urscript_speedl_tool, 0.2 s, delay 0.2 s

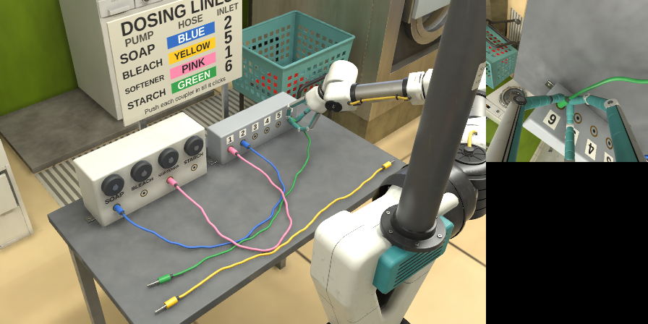R 171 972 1398, -35 82 45, -66 12 -74, 8, tips 0 -12 198, 4 8 196, -4 10 197. Base. Camera 1024, 0 63 78, 100 0 0

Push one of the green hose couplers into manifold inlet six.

speedl(in_tool([0.027, 0.004, -0.018, 0.00, 0.00, 0.00]), a=5)
rq_move(204)
set_thumb([0.000, 0.000, 0.000])
set_index([0.000, 0.000, 0.000])
set_middle([0.000, 0.000, 0.000])
set_base([0.000, 0.000, 0.00])
